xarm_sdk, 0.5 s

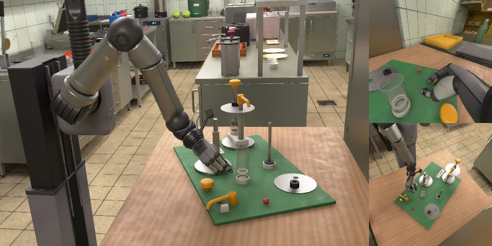R 527 -182 79, 67 19 -72, 27 -96 0, 5, tips 12 27 104, 13 52 105, 5 37 62, -8 34 55. Base. Camera 598 -1201 583, -17 93 -34, 98 17 -5
arm.set_servo_cartesian([526.8, -182.1, 79.0, -179.9, -43.7, 15.6])
arm.set_gripper_position(54)
arm.move_thumb(12.1, 26.5, 104.1)
arm.move_index(13.3, 51.7, 105.0)
arm.move_middle(5.4, 36.9, 61.9)
arm.move_ring(-8.3, 33.8, 55.5)
base.move(0.0, 0.0, 0.0)

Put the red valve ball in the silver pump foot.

arm.set_servo_cartesian([584.6, -241.4, 61.6, -180.0, -43.9, 18.5])
arm.set_gripper_position(172)
arm.move_thumb(13.1, 19.2, 104.0)
arm.move_index(12.7, 60.1, 105.0)
arm.move_middle(5.4, 36.8, 62.5)
arm.move_ring(-8.3, 33.8, 55.1)
